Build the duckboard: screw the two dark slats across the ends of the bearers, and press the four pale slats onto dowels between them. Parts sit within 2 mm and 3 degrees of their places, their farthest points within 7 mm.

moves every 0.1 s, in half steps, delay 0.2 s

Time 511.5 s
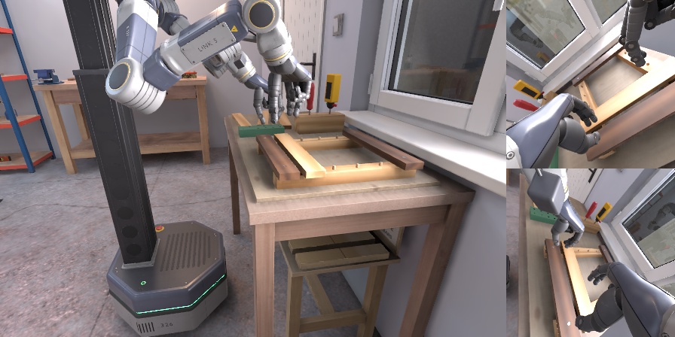C522 R523527410500600500559500581068t515505625i523588626m506588625r490541566l478539560e443510399 L516540454503600499401503484017t515469624i524437625m506437625r490460567l479461560e470500527

hold
hold
L492498523t500508500i500492500m500492500
L487498548t500517500i500484500m500483500
L480500575500498500500t500521500i500480500m500480500
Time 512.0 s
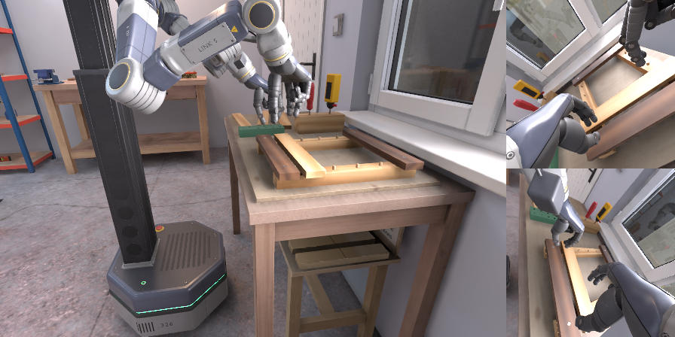C522 R523528410500600500559500581068t515505625i523588626m506588625r490541566l478539560e443510399 L516541457503600499401503484025t515473625i524433625m506433625r490460567l479461560e470501528

L476498591
L472498599e477540582
L471500602501498502500
L471500602
L473500601
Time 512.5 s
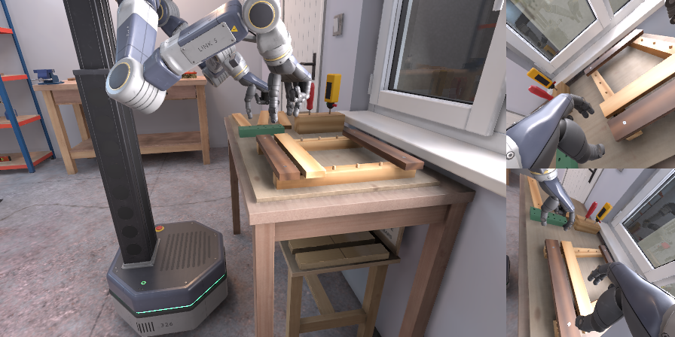C522 R523528410500600500559500581068t515505625i523588626m506588625r490541566l478539560e443510399 L510540480503600499402503483060t515491625i524416625m506416625r490460567l479461560e464513550

L473500601503498501500e441532568
L471500602e432530561
L471500602e415532553
L472500599501498502500e400532535
L476500591e381534497
